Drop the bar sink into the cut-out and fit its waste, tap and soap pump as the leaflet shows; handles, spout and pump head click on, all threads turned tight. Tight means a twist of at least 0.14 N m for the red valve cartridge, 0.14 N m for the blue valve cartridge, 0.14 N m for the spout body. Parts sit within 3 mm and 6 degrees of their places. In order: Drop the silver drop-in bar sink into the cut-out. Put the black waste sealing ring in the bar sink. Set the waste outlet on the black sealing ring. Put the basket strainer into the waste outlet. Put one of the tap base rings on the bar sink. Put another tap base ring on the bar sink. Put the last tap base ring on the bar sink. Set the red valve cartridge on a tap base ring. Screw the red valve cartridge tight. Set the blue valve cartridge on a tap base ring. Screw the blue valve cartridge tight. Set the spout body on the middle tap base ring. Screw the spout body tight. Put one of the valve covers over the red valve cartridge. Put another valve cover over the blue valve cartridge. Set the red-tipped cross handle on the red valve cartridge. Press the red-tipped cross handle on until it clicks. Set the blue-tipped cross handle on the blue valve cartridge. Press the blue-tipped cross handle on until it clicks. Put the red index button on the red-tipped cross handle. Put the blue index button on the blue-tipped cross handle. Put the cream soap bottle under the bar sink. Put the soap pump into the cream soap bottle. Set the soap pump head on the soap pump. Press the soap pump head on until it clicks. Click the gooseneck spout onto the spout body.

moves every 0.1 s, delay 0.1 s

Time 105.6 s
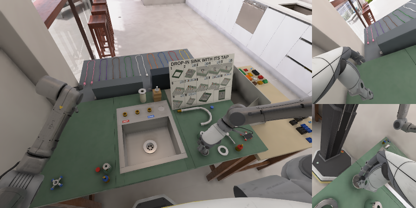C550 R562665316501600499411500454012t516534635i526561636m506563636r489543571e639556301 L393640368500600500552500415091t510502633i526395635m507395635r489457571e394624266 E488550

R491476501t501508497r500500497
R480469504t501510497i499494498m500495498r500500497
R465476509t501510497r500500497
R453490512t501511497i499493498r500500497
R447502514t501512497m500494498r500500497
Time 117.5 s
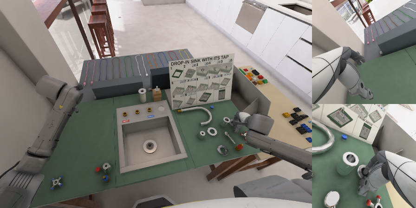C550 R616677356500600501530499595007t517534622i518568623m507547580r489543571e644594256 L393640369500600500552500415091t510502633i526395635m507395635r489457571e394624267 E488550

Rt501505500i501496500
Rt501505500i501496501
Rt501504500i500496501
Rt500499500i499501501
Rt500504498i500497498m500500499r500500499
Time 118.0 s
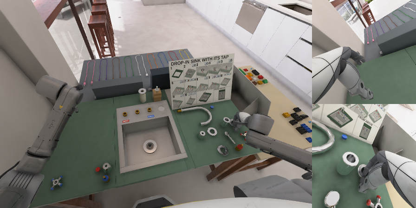C550 R616677356500600501530499595000t518539622i519564623m507547580r489543571e644593256 L393640369500600500552500415091t510502633i526395635m507395635r489457571e394624267 E488550

Rt501509496i501492496m500500497r500500497
Rt501512495i502489495m500500496
Rt501511496r500500497
R500499498t501511496m500500497r500500497
Rt501511496m500500497r500500497
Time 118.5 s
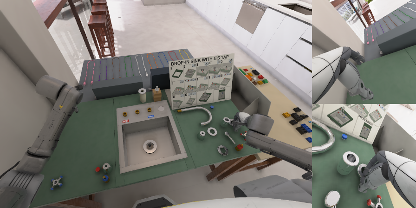C550 R616678356500600501530499595000t518540621i519562622m507547577r489543568e644594256 L393639369500600500552500415091t510502633i526395635m507395635r489457571e394624267 E488550

Rt500511496m500500497r500500497
Rt500511496m500500497r500500497
Rt500511496m500500497r500501497
Rt500511496m500500497r500501497
Rt500511496m500500497
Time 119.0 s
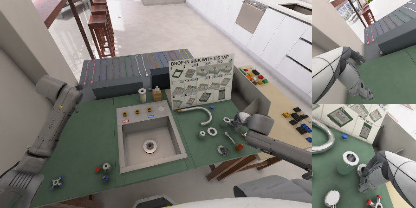C550 R616677355500600500530500595000t518540621i519562622m507547572r489544564e644593256 L393639369500600500552500415091t510502633i526395635m507395635r489457571e394624267 E488550

Rt500511496m500501497r500501498
R500497499t500511496
R499492499t500511496m500501499r500501499
R499484499t500511496m500501499r499502499
R499471499500497500500t500510496
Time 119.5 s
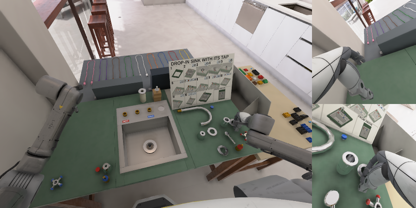C550 R616676355500600500530500595000t518540622i519562622m507548568r489545561e644592256 L393639369500600500552500415091t510502633i526395635m507395635r489457571e394624267 E488550

R497459500499494500500t500510496
R485454503498490500500t500510496
R472457506498487500500t500511496e508461523
R459468510497484500500t500511496
R450480513497481500500t500511496
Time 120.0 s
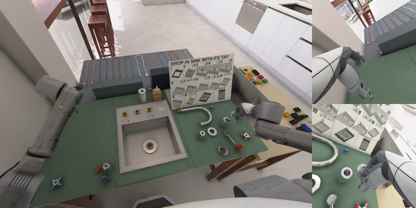C550 R610657357500600499517501599000t518540622i519562622m507549567r488547560e650575261 L393639369500600500552500415091t510502633i526395635m507395635r489457571e393624267 E488550

R446491514496477501500t500510496
R444496514496472500500t500510496
R444500514495468500500t500510496
R443502514495465499500t500510496
R443502514495462498500t500510496
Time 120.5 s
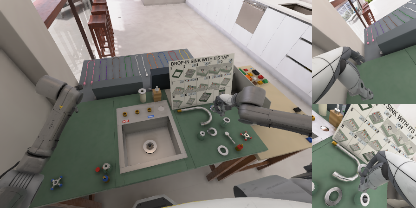C550 R583653364503600492472509595000t518541622i519562622m507549567r488547560e645575280 L393639368500600500552500415091t510502633i526395635m507395635r489457571e394624267 E488550

R443502513495459497500t500510496
R443502513495458497500t500510496
R442502513496457496500t500510496
R442502513497458495500t500510496
R443502512498460495500t500511496
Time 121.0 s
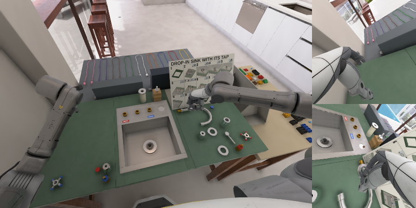C550 R554655371517598490416520550000t518541622i519562622m507549567r488547560e629577307 L393639368500600500552500415091t510502633i526395635m507395635r489457571e394624266 E488550

R443502512499463495500t500511496
R443502511500466496500t500510496
R444502511500471496500t500510496
R445503511501475496500t500510496
R445503512501479497500t500510496
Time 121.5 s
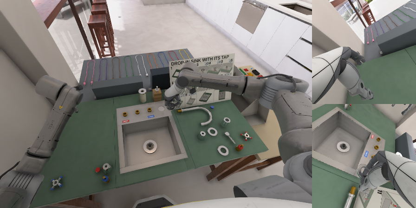C550 R525657378529596503405529488000t518541622i519562622m507549567r488547560e601582330 L393640368500600500552500415091t510502633i526395635m507395635r489457571e394624266 E488550

R446504512501482498500t500510496
R448508511502485498500t500510496
R454514509502488498500t500510496
R470517506501492499500t500510496
R488517502501496500500t500510496
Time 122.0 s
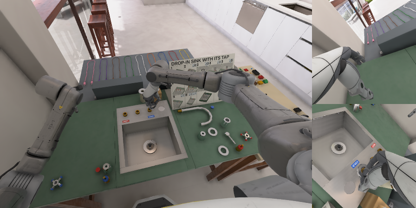C550 R497662385531594514415534459000t518541622i519562622m507549567r488547560e569585340 L393640368500600500552500415091t510502633i526395635m507395635r489457571e394624266 E488550

R499511499t500510496
R503504499t500510496
Rt500510496
Rt500510496
Rt500511496
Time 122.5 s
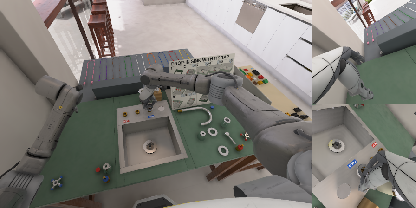C550 R494667386531594516417534456000t518541622i519562622m507549567r488547560e563587340 L393639368500600500552500415091t510502633i526395635m507395635r489457571e394624266 E488550

R501502499t500511496
R501506499t500510496
R501508499t500510496
R501508499t500510496
R501507499t500510496
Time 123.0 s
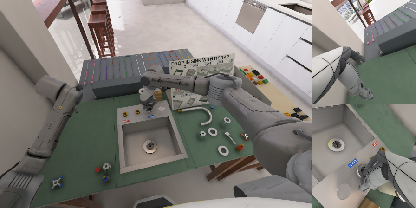C550 R494669387531594515417534456000t518541622i519562622m507549567r488547560e562589339 L393640368500600500552500415091t510502633i526395635m507395635r489457571e394624266 E488550

R501506499t500510496
R501503499t500510496
R502500499t500510496
Rt500511496
Rt500511496
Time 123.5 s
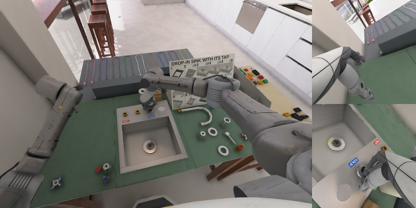C550 R494672387530594516417534456000t518541622i519562622m507549567r488547560e562590338 L393640368500600500552500415091t510502633i526395635m507395635r489457571e394624266 E488550

Rt500511496
Rt500511496
Rt499508497i501493497
Rt500503499i501498499
Rt500499500i500501500
hold
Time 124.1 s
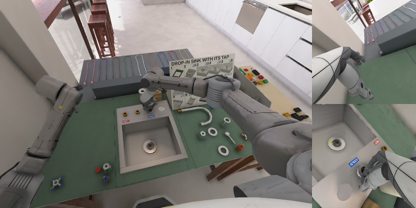C550 R494672387530594516417534456000t518540622i519563623m507549567r488547560e562590338 L393640368500600500552500415091t510502633i526395635m507395635r489457571e394624266 E488550

R501500499t500499500i500501500
Rt500499500i500501500
Rt499497500i499503500
Rt499497499i499504500
Ri499505500
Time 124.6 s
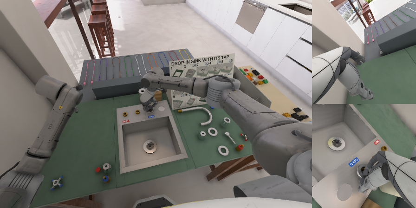C550 R494672387530594516417534456003t517537622i519564622m507549567r488547560e562590339 L393640368500600500552500415091t510502633i526395635m507395635r489457571e394624266 E488550

Rt500499500
Ri499504501
Ri500504501
hold
Ri500503502
hold
R501498499t499497500i499504502m500499503r500499503
R502491499i499506502m500498507r501497506
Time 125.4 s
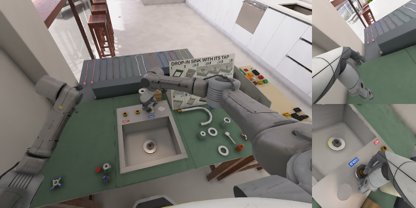C550 R494672387530594516417534456006t517536622i519568622m507549567r488547560e562590339 L393640368500600500552500415091t510502633i526395635m507395635r489457571e394624266 E488550

R504483496500501500500t499497500i498506502m500498508r501497507e509490503
R518479486500505501500i500501500m500499508r501498507
R533480475500508502500t500499500i500497499m500500506r500499505
R544487468499511503500t500499500m500501504r500500504
R547494466498513503500
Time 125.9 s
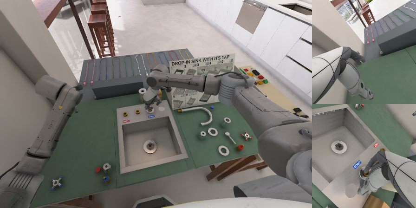C550 R501664381530594514414533462011t517532622i518572624m507546578r490544569e576586338 L394640368501600500552500415091t510502633i526395635m507395635r489457571e395624266 E488550

R548499466498516503500r500500501
R547499466498520504500i500499500
R547499465498524505500
R548499465499527506500
R548500466500529507500
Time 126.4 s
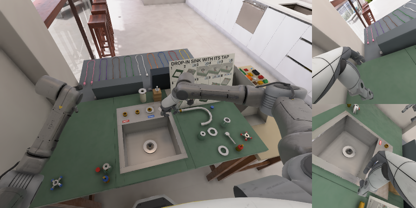C550 R525663364526597503404526491011t517532622i518570624m507547580r489544571e609586323 L393640368500600500552500415091t510502633i526395635m507395635r489457571e394624266 E488550

R548499466501531507500
R548499465501532507500
R547499464502532507500
R547500464503531506500
R547500464504529505500
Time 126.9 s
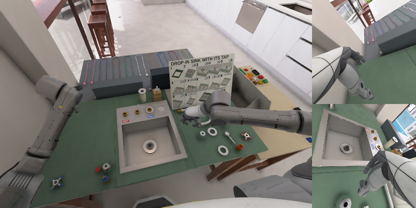C550 R549662346512599494412513545011t517532622i518570624m507547580r489543571e637583292 L393639368500600500552500415091t510502633i526395635m507395635r489457571e394624266 E488550

R547499464504526504500
R547499464503523503500
R546500464503519502500
R546502464503516501500
R545506464503513501500
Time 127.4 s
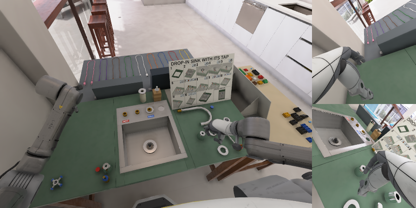C550 R574662328502600497440503580011t517532622i518570624m507547580r489543571e650576257 L393639369500600500552500415091t510502633i526395635m507395635r489457571e394624267 E488550

R542510467502510501500
R529516478501507500500
R514518489501504499500
R505512497
hold
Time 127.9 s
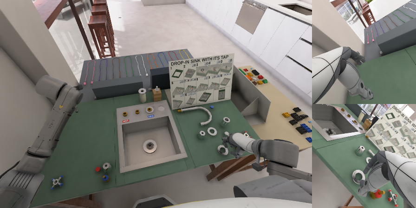C550 R590668316499600500453500588011t517532622i518570624m507547580r489543571e650575234 L393639369500600500552500415091t510502633i526395635m507395635r489457571e393624267 E488550

hold
R499499498
hold
hold
hold
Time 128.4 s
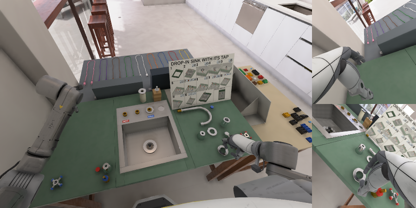C550 R591669315500600500454500589011t517532622i518570624m507547580r489543571e650576233 L393639369500600500552500415091t510502633i526395635m507395635r489457571e394624267 E488550

R499499499
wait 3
R499504498
R498509498
R498514499
R499516499
